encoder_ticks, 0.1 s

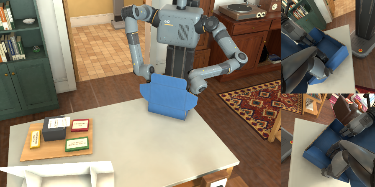R joints 110 29 -145 97 17 16 75, 490 -13 848, 2 -23 -97, 0 97 -23, 42, tips 17 15 123, 26 73 124, 6 74 124, -13 41 60. L joints 34 53 -43 102 83 -80 -59, 502 192 846, 1 23 -97, 22 95 22, 4, tips 18 -35 124, 24 -57 124, 6 -54 123, -14 -42 57. Torso joints 684. Base. Camera 1755 355 1829, -76 -28 -58, -36 93 1
3297,2377,395,3150,2242,2227,2904,42,17,15,123,26,73,124,6,74,124,-13,41,60,2434,2646,1558,3206,2993,1139,1372,4,18,-35,124,24,-57,124,6,-54,123,-14,-42,57,684,0,0,2048

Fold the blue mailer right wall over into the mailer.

3301,2371,391,3145,2244,2233,2908,0,21,52,113,25,60,121,6,59,119,-13,41,59,2436,2639,1549,3196,2987,1139,1369,0,22,-75,102,23,-42,118,6,-43,118,-14,-42,57,684,0,0,2048
